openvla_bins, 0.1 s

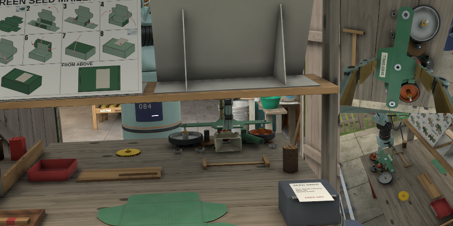R 202 24 1793, 5 97 22, 2 -22 98, 121. Camera 1363, -5 -98 -21

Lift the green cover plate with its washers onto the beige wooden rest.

128 131 110 128 128 128 162
